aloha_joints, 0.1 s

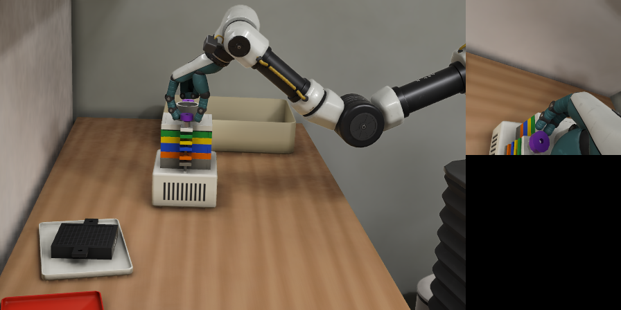R joints 64 3 69 -18 -96 28, 667 -316 208, 1 1 -100, 80 -60 0, 33, tips 15 23 124, 24 71 126, 7 71 126, -10 40 66, -21 39 59. Torso joints 297. Base. Camera 948 1258 623, -23 -93 -30, -97 22 5
[1.110, 0.057, 1.205, -0.310, -1.678, 0.482, 0.35, 0.015, 0.023, 0.124, 0.024, 0.071, 0.126, 0.007, 0.071, 0.126, -0.010, 0.040, 0.066, -0.021, 0.039, 0.059, 0.297, 0.000, 0.000, 0.000]

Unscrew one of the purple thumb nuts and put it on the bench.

[1.211, -0.014, 0.944, -0.593, -1.738, 0.939, 0.28, 0.015, 0.028, 0.124, 0.024, 0.065, 0.126, 0.007, 0.065, 0.126, -0.009, 0.040, 0.065, -0.021, 0.039, 0.059, 0.297, 0.000, 0.000, 0.000]
